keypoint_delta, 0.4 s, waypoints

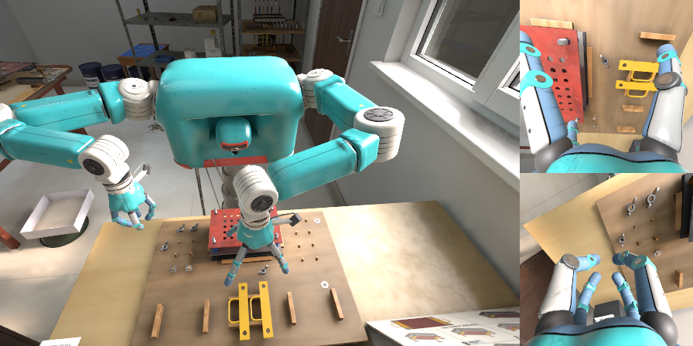R -318 527 393, 0 100 0, 47 0 -88, 28, tips 0 -21 123, 21 0 124, 0 21 123, -21 0 123. L -6 535 307, 0 100 0, 82 0 -58, 126, tips 0 83 118, 100 0 105, 0 -82 118, -100 0 105. Base. Camera 671, 0 67 74, 100 -1 0

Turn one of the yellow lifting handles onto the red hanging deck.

R500500500502500496498500504t500500500i500500500m500500500r500500500 L502500491490500518510500482t500477505i497500503m500522505r504500504 B500500500
